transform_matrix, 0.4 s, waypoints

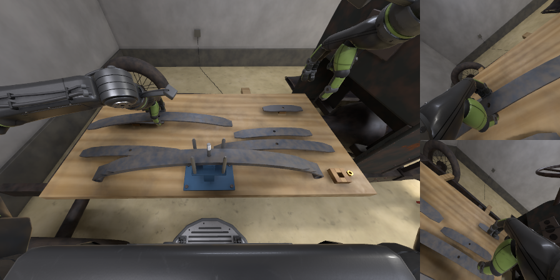R 414 -262 281, 0 0 -100, 100 2 0, 65, tips 15 7 124, 24 87 125, 6 87 125, -10 40 66, -22 39 59. L 474 181 114, 5 0 -100, -100 -6 -5, 27, tips 15 -25 124, 24 -69 125, 6 -64 125, -10 -43 56, -22 -41 51. Base. Head 0 52. Camera 98 0 467, 61 0 -79, 0 -100 0
right matrix: -0.018 1.000 -0.003 0.414 1.000 0.018 -0.002 -0.262 -0.002 -0.003 -1.000 0.281; gripper: 0.065; thumb: 0.015 0.007 0.124; index: 0.024 0.087 0.125; middle: 0.006 0.087 0.125; ring: -0.010 0.040 0.066; little: -0.022 0.039 0.059
left matrix: 0.056 -0.997 0.050 0.474 -0.998 -0.056 0.002 0.181 0.000 -0.050 -0.999 0.114; gripper: 0.027; thumb: 0.015 -0.025 0.124; index: 0.024 -0.069 0.125; middle: 0.006 -0.064 0.125; ring: -0.010 -0.043 0.056; little: -0.022 -0.041 0.051
base: 0.000 0.000 0.000
head: -0.004 0.908

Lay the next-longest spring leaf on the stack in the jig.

right matrix: -0.018 1.000 -0.003 0.414 1.000 0.018 -0.002 -0.263 -0.002 -0.003 -1.000 0.280; ring: -0.010 0.040 0.065
left matrix: 0.028 -0.999 0.037 0.423 -0.999 -0.028 -0.017 0.052 0.018 -0.036 -0.999 0.195; gripper: 0.012; thumb: 0.016 -0.039 0.120; index: 0.023 -0.062 0.124; middle: 0.006 -0.057 0.122; ring: -0.011 -0.042 0.057; little: -0.021 -0.041 0.051
